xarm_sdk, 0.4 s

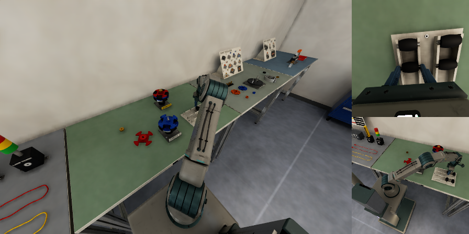R 476 -498 40, 0 -1 -100, -100 0 0, 54. Base. Camera -10 100 633, 58 -44 -69, -60 -80 0
arm.set_servo_cartesian([476.4, -497.9, 40.2, -179.8, -0.3, -90.2])
arm.set_gripper_position(415)
base.move(0.0, 0.0, 0.0)

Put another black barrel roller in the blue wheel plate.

arm.set_servo_cartesian([476.5, -498.0, 40.1, -179.8, -0.3, -90.5])
arm.set_gripper_position(230)
